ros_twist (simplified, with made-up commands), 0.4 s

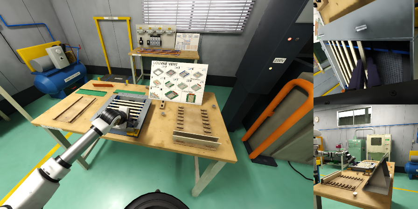R 746 165 52, 70 -13 -70, -69 14 -71, 8. Base. Head 0 39. Camera 255 0 552, 78 0 -63, 0 -100 0

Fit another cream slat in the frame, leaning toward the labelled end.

twist: {linear: {x: 0.001, y: -0.002, z: -0.001}, angular: {x: -0.01, y: 0.01, z: 0.00}}
gripper: {position: 0.023}
cmd_vel: {linear: {x: 0.000, y: 0.000}, angular: {z: 0.000}}
head: {pan: 0.00, tilt: 0.00}
